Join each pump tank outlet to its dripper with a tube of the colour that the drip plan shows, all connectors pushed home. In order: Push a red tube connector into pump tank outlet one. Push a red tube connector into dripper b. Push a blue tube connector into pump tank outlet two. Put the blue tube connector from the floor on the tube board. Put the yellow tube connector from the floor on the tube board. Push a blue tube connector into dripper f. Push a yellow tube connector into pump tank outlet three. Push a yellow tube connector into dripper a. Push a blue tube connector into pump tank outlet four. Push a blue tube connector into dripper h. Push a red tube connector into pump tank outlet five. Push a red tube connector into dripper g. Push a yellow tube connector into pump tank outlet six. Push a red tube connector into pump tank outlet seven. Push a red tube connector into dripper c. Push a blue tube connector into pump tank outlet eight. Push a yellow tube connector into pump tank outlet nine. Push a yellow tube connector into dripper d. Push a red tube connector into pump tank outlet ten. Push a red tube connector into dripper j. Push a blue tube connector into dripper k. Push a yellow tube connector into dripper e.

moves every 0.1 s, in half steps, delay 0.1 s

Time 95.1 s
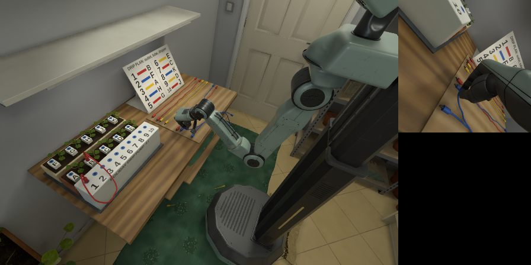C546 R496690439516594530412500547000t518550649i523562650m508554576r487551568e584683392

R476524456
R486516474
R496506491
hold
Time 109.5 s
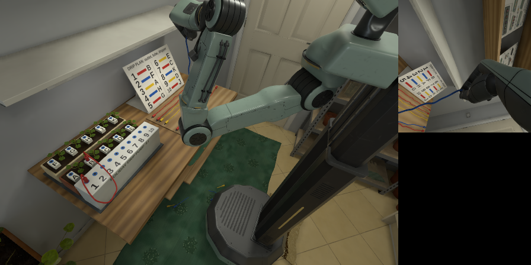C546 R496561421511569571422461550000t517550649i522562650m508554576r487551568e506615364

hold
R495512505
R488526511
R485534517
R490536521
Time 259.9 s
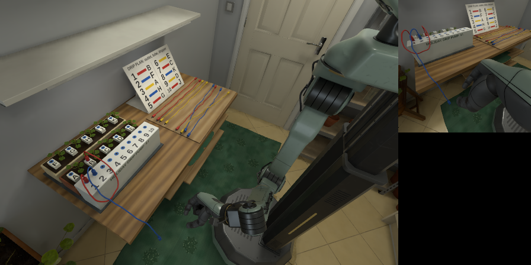C546 R506690316447582479479511597014t520533649i521579650m508553590r487548580e594681359

R498604498503514477500
R498604498506516478500
R498604498508516480500
R498604498507512484500
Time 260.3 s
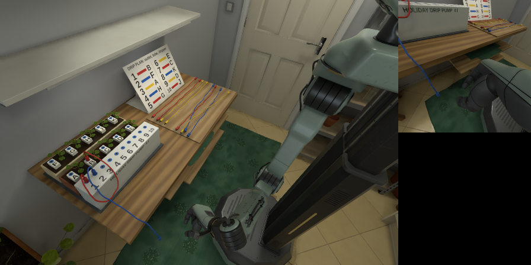C546 R506715317459590488493510599014t520533649i521579650m508553590r487548580e590679356

R500600498
R502564502
R502520502500500498500
R500500500
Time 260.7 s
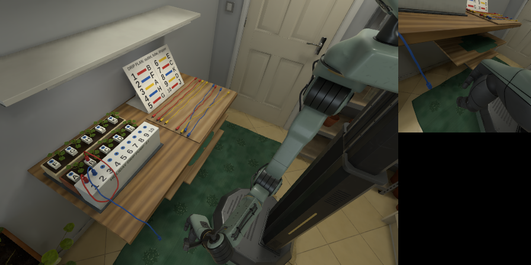C546 R506732317463593492497508600014t520533648i521579650m508553590r487548580e589679355

hold
R496500501
R471508498500496502500
R444518496502492502500
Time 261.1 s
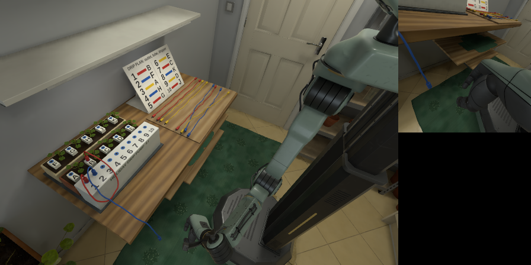C546 R505732317464593492497508600014t520533648i521579650m508553590r487548580e587678354

R429522495502492502500
R427522493502492502500
R427522495503492503500
R432520496503492503500
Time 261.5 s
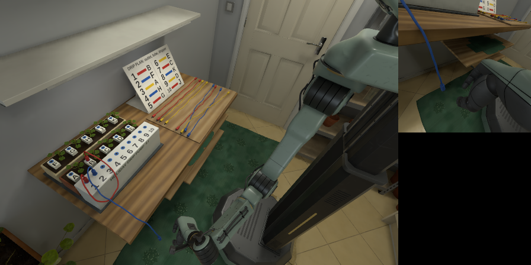C546 R489738315464593491491506599014t520533648i521579650m508553590r487548580e577673348

R456512497
hold
hold
R502498500
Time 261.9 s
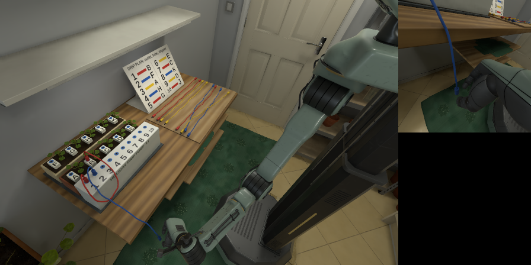C546 R482740315463592491488505599014t520533648i521579650m508553590r487548580e573671346

hold
hold
hold
R500500498
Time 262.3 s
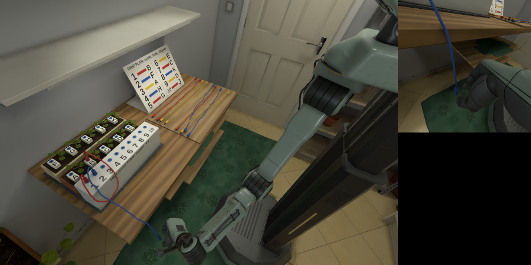C546 R482740315463592491488505599014t520533648i521579650m508553590r487548580e573671346

hold
hold
hold
R490504500t500502500i500499500
R480506500502500500500t500504500i500498500m500500499r500500499
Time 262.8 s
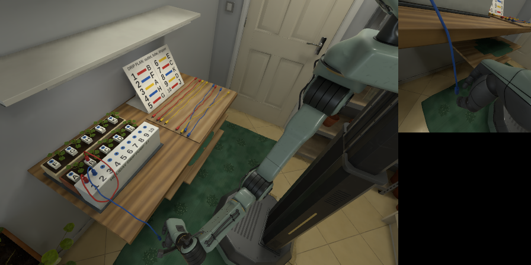C546 R481740315463592491488505599014t520533648i521579650m508553590r487548580e572670346

R476506501t500501500i499500500r499500500
R480506500t500501500i500499500r499500500
R488504501t500505499i500495499m500500498r500500498
Rt499500500i500501500m500500501r501500500
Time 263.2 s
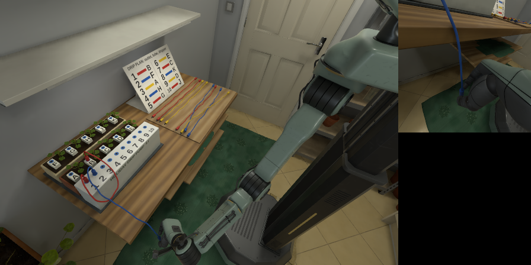C546 R477742315463592492488504599011t520535648i521578650m508553589r486548579e568667343

Rt500498500i500501500
Rt500499501i500501501
Rt500503500i500497500
Rt500504500i500496500
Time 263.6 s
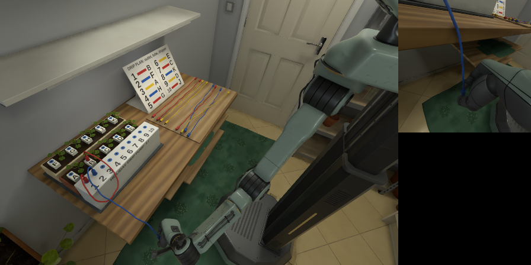C546 R476742315463592492488504599009t520536649i521577650m508553590r487548579e568667343

Rt500505500i500495500
Rt500504500
Rt500504500i501496500
Rt500504500i501495500
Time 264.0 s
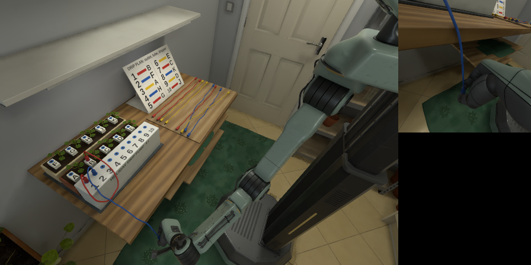C546 R476742315463592492488504599002t520541649i521572650m508553590r487548579e568667343

Rt500501499i500498499
Rt500505498i500495498m500500498r500500498
Rt501507497i501493497m500499496r500500496
Rt501507498i501494498
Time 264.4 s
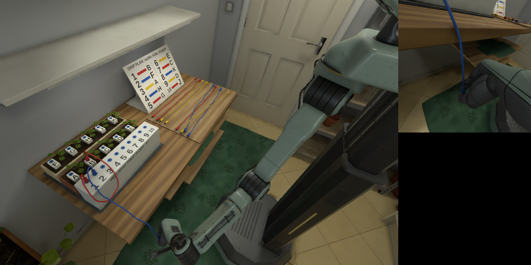C546 R476742315463592492488504599000t520542648i521571650m508552588r487548577e568667343

Rm500500496r500500496
Rm500500496r500500497
Rm500500496r500500497
Rm500500496r500501497
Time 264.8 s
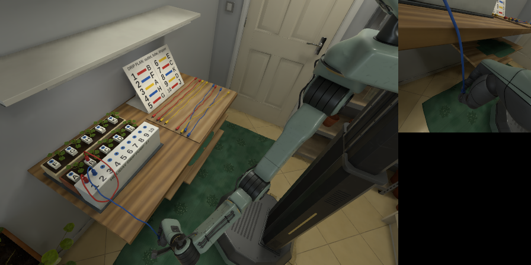C546 R476742315463592492488504599000t520542648i521571650m508552583r487548573e568667343

R500494500500498500500t501508498i501493498m500500496r500501497
R502462500500494500500t502512496i502489496m500500496r500501497
R506430499500492502500t501513496i502488496m500500497
R505410497501490504500m500501497r499501498
